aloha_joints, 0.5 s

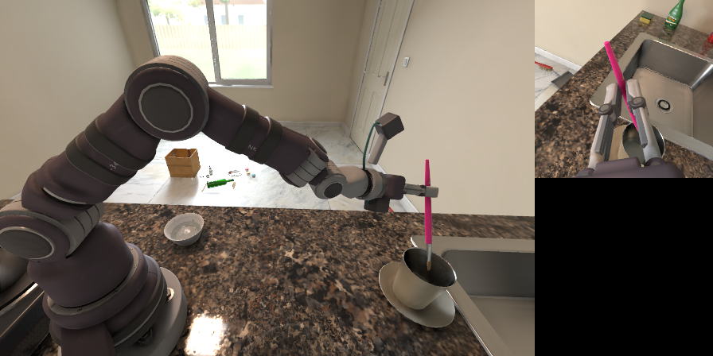R joints 36 45 6 86 -3 -24 146, 426 -242 212, 85 -44 -28, -29 -85 45, 7. Camera 60 -274 408, 57 62 -54, 74 -67 0
[0.623, 0.786, 0.109, 1.502, -0.050, -0.426, 2.544, 0.07]

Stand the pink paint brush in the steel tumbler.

[0.679, 1.054, 0.061, 1.433, -0.219, -0.638, 2.444, 0.00]
